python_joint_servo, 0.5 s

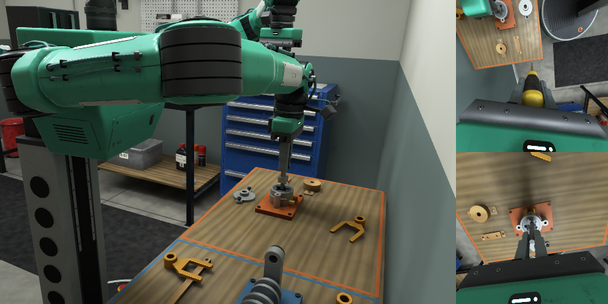R joints 100 18 -99 100 98 -83 89, 534 5 111, 0 0 -100, -15 -99 0, 11. L joints 119 49 -91 115 -64 101 131, 469 214 304, 0 1 -100, -89 46 0, 29. Torso joints 601. Base. Camera 616 -777 398, -26 91 -32, 96 29 4
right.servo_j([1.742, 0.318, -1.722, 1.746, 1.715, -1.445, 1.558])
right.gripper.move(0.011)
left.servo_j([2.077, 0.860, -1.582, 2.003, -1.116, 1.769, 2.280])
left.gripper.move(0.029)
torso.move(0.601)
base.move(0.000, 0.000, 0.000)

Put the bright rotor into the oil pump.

right.servo_j([1.726, 0.316, -1.736, 1.748, 1.697, -1.428, 1.562])
right.gripper.move(0.000)
left.gripper.move(0.000)
